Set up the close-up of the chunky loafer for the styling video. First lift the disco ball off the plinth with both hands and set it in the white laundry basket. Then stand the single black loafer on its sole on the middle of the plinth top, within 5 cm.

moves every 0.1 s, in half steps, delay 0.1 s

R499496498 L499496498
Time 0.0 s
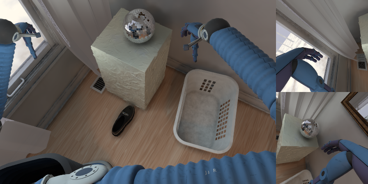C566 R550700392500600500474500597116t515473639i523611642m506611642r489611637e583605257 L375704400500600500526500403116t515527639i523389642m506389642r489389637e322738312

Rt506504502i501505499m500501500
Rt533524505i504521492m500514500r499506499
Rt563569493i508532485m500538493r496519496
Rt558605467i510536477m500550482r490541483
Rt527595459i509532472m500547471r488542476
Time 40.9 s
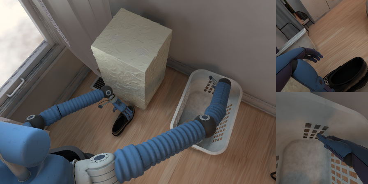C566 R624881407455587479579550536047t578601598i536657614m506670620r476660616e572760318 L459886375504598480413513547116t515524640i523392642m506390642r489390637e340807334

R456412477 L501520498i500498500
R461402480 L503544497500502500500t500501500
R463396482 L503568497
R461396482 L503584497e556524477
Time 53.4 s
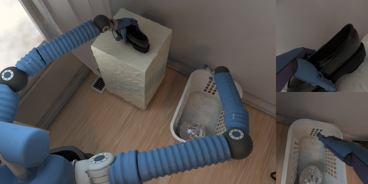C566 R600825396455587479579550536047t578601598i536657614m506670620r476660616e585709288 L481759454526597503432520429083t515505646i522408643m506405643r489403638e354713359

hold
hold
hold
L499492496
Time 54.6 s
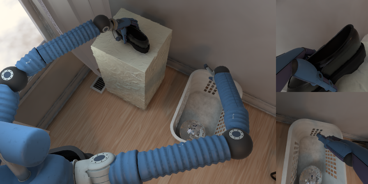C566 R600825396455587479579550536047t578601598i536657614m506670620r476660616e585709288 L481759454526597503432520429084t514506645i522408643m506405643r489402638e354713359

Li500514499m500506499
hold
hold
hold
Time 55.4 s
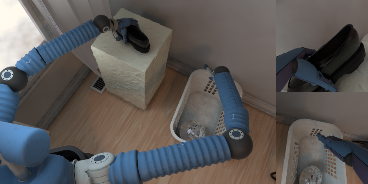C566 R600825396455587479579550536047t578601598i536657614m506670620r476660616e585709288 L481759453526597503432520429087t515507645i522406643m506404643r489401638e354713359

Lt499501498
Lt499502497i500501500m500499500r500499500
Lt500503498i500497500m500497500r500496500
Lt500509499i500492500m500492499r500492500
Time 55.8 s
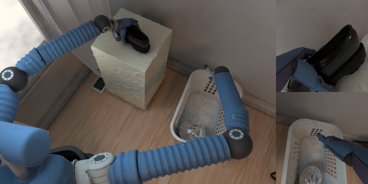C566 R600825396455587479579550536047t578601598i536657614m506670620r476660616e585709288 L481759454526597503432520429091t514509642i523404643m506401643r489399638e354713359

Lt501512499i500488499m500491499r500491500
Lt501510498i500492499m500494499r500495500
Li500497500m500499500r500499500
Lt500502499i500501500r500502500
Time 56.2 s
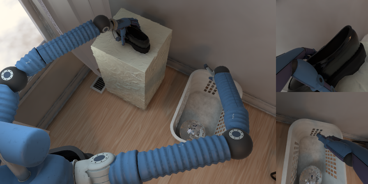C566 R600825396455587479579550536047t578601598i536657614m506670620r476660616e585709288 L481759453526597504432521429112t515521641i523393642m506393642r489391638e353713359

L498490499m500501500
L498474499t500501500
L498452499
L498426499
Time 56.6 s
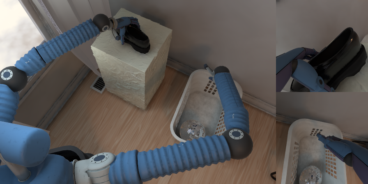C566 R600825396455587479579550536047t578601598i536657614m506670620r476660616e585709288 L481756454526597504432521429113t515523640i523394642m506394642r489393638e354713359

L497408497e525466492
L495404489e519462492
L493408477e506460492
L484422459e480462494
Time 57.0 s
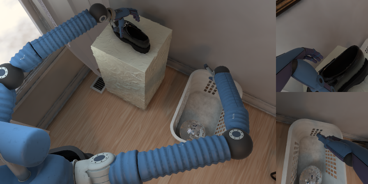C566 R600825396455587479579550536047t578601598i536657614m506670620r476660616e585709288 L481738452526597504432521429113t515523640i523394642m506394642r489393638e354704358

L476428442e457458493
L472438431e449456493
L474448432e457460492
L479456443
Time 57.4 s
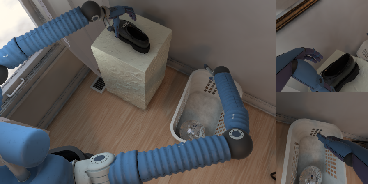C566 R600825396455587479579550536047t578601598i536657614m506670620r476660616e585709288 L476724440526597504432521429113t515523640i523394642m506394642r489393638e343692356

L485468460
L493482479
L496492493
hold
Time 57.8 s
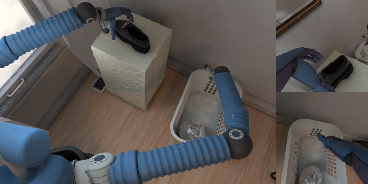C566 R600825396455587479579550536047t578601598i536657614m506670620r476660616e585710288 L473719434526597504432521429113t515523640i523394642m506394642r489393638e336686354

hold
hold
hold
hold
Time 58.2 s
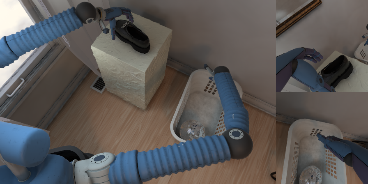C566 R600825396455587479579550536047t578601598i536657614m506670620r476660616e585709288 L473719434526597504432521429113t515523640i523394642m506394642r489393638e336686354

hold
hold
hold
hold
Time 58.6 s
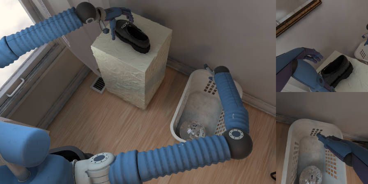C566 R600825396455587479579550536047t578601598i536657614m506670620r476660616e585709288 L473719434526597504432521429113t515523640i523394642m506394642r489393638e336686354

done
